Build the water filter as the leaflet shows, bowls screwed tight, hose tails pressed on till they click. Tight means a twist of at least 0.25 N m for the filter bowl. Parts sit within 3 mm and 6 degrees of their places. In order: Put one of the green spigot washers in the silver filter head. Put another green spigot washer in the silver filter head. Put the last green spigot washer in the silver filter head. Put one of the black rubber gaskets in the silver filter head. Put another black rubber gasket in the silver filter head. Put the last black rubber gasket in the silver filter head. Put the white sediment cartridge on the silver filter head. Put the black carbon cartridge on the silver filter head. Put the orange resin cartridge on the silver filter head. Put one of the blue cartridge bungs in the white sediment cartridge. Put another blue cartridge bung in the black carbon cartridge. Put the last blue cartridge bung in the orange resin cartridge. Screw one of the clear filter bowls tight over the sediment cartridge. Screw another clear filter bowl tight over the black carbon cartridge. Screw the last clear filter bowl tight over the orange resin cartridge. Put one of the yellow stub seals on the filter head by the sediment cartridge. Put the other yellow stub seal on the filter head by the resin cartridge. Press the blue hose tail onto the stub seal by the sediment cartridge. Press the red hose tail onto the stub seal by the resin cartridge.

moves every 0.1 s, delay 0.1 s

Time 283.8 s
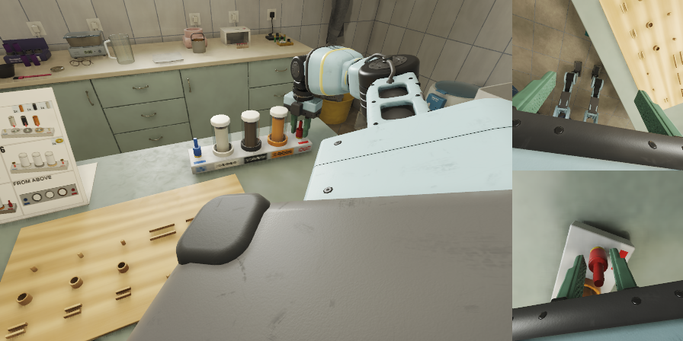C540 R534617438500600500579500439034e560548366 L425552266500600500533500594110e416530198 E430540

R500478499
R500464500
R500455499
R500450496e505498499
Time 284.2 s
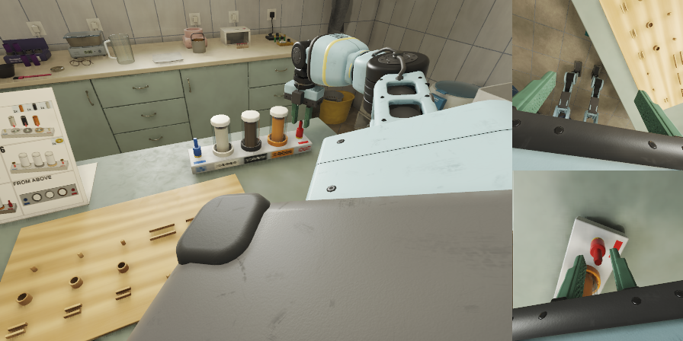C540 R534602437500600501579500439034e562545365 L425552266500600500533500594110e416530198 E430540

R499450491499500501500
R499456479
R499464466500500500536
R499474459
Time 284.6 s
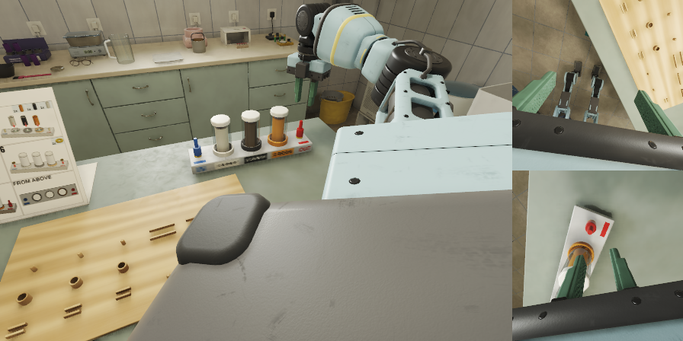C540 R534582428500600501579501439034e570543362 L426552266500600500533500594110e416530198 E430540

R499483457
R499490465
R499494477
R499498488
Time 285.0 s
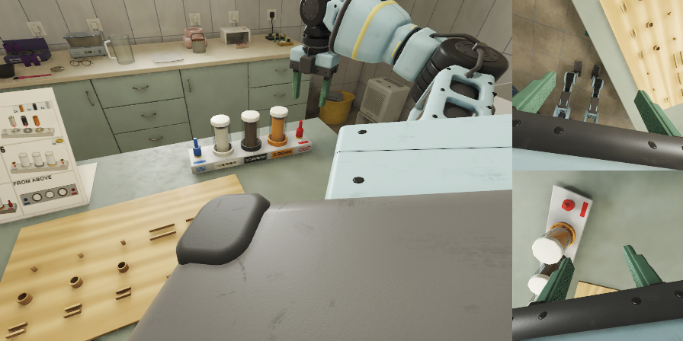C540 R534577414500600501579501439070e581540355 L426552266500600500533500594110e416530198 E430540

R499500496499500500500
hold
hold
hold
